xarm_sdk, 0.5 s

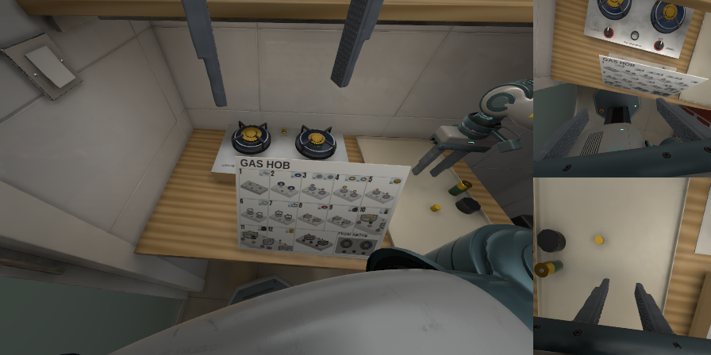R 340 -645 114, 0 2 -100, 37 93 1, 49. L 309 -95 495, -1 -1 -100, 0 -100 1, 128. Base. Camera 124 -24 585, 58 -16 -80, -27 -96 0
right.set_servo_cartesian([340.1, -644.7, 113.9, 179.2, -0.4, 158.0])
right.set_gripper_position(324)
left.set_servo_cartesian([309.4, -95.2, 495.0, 179.7, 0.3, 0.0])
left.set_gripper_position(850)
base.move(0.0, 0.0, 0.0)

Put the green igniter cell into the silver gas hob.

right.set_servo_cartesian([287.7, -779.7, 100.2, 179.7, -0.2, 157.9])
base.move(-0.1, -0.1, 0.0)
